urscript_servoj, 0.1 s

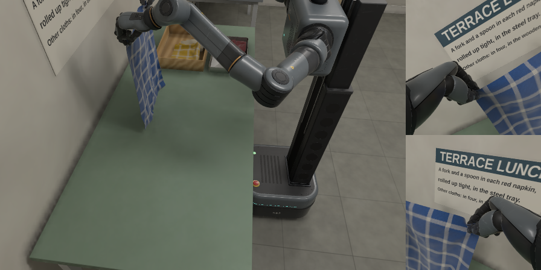R joints 79 53 -57 101 49 -52 79, 703 -2 448, 33 50 -80, 92 1 38, 0, tips 17 40 125, 24 53 125, 6 48 125, -14 43 56. L joints 62 76 -36 101 64 -57 45, 705 277 455, 39 -20 -90, -92 1 -39, 0, tips 16 -37 124, 24 -51 125, 6 -47 124, -14 -42 57. Torso joints 668. Base. Camera 391 1151 963, 5 -68 -73, -100 -8 1
servoj([1.3734, 0.9287, -0.9903, 1.7575, 0.8515, -0.9047, 1.3798]) # right
rq_move(255) # right
set_thumb([0.017, 0.040, 0.125]) # right
set_index([0.024, 0.053, 0.125]) # right
set_middle([0.006, 0.048, 0.125]) # right
set_ring([-0.014, 0.043, 0.056]) # right
servoj([1.0762, 1.3207, -0.6367, 1.7651, 1.1230, -0.9867, 0.7830]) # left
rq_move(255) # left
set_thumb([0.016, -0.037, 0.124]) # left
set_index([0.024, -0.051, 0.125]) # left
set_middle([0.006, -0.047, 0.124]) # left
set_ring([-0.014, -0.042, 0.057]) # left
set_torso([0.668])
set_base([0.000, 0.000, 0.0000])

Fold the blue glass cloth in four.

servoj([1.3855, 0.8784, -1.0045, 1.6601, 0.8145, -0.8640, 1.3495]) # right
set_thumb([0.019, 0.063, 0.115]) # right
set_index([0.023, 0.041, 0.120]) # right
set_middle([0.006, 0.039, 0.119]) # right
set_ring([-0.013, 0.042, 0.057]) # right
servoj([1.1108, 1.2510, -0.6659, 1.6780, 1.0683, -0.9573, 0.7560]) # left
set_thumb([0.019, -0.059, 0.116]) # left
set_index([0.023, -0.038, 0.120]) # left
set_middle([0.006, -0.039, 0.119]) # left
set_ring([-0.013, -0.042, 0.057]) # left
set_base([0.000, 0.000, 0.0003])
